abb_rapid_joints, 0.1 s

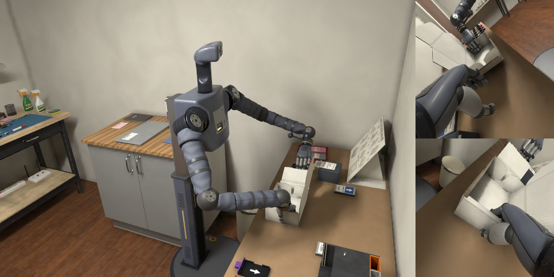R joints 35 35 -56 85 78 -63 -60, 466 -118 822, 0 -4 -100, -1 100 -4, 5, tips 15 49 123, 21 68 124, 4 69 123, -12 69 120, -27 73 109. L joints 28 52 -39 78 108 -74 -89, 465 287 881, -1 -20 -98, 0 98 -20, 48, tips 15 -15 124, 21 -79 126, 4 -79 125, -13 -80 122, -28 -81 109. Torso joints 798. Base. Camera 730 -1289 1789, -43 81 -41, 89 44 -7
T_ROB_R: MoveAbsJ [34.6,34.7,-56.2,85.1,78.0,-62.6,-60.3], vmax, fine, tool0;
T_ROB_R: g_MoveTo 4.8;
T_ROB_R: Set_thumb [15.4,48.9,122.7];
T_ROB_R: Set_index [20.5,68.5,124.4];
T_ROB_R: Set_middle [4.2,69.0,123.2];
T_ROB_R: Set_ring [-11.8,68.6,120.2];
T_ROB_R: Set_little [-27.2,72.7,109.4];
T_ROB_L: MoveAbsJ [27.7,52.2,-38.8,78.5,108.0,-73.7,-89.3], vmax, fine, tool0;
T_ROB_L: g_MoveTo 48.5;
T_ROB_L: Set_thumb [15.4,-15.3,124.2];
T_ROB_L: Set_index [20.5,-78.6,125.5];
T_ROB_L: Set_middle [4.3,-79.0,125.3];
T_ROB_L: Set_ring [-12.7,-79.6,122.0];
T_ROB_L: Set_little [-27.9,-81.4,109.4];
Set_torso [797.9];
Set_base [0.0,0.0,0.0];

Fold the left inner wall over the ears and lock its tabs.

T_ROB_R: MoveAbsJ [34.5,34.5,-56.4,84.5,77.8,-62.5,-60.6], vmax, fine, tool0;
T_ROB_R: g_MoveTo 0.0;
T_ROB_R: Set_thumb [15.7,58.7,118.4];
T_ROB_R: Set_index [21.1,60.9,122.7];
T_ROB_R: Set_middle [4.2,65.4,122.2];
T_ROB_R: Set_ring [-12.3,66.2,119.7];
T_ROB_R: Set_little [-27.3,72.5,109.4];
T_ROB_L: MoveAbsJ [28.6,52.4,-39.0,83.4,106.7,-72.6,-83.9], vmax, fine, tool0;
T_ROB_L: g_MoveTo 48.7;
T_ROB_L: Set_thumb [15.5,-15.0,124.3];
T_ROB_L: Set_index [20.5,-78.8,125.6];
T_ROB_L: Set_middle [4.3,-79.3,125.3];
T_ROB_L: Set_ring [-12.8,-79.5,121.9];
T_ROB_L: Set_little [-27.4,-82.3,109.3];
Set_base [0.1,0.0,0.0];
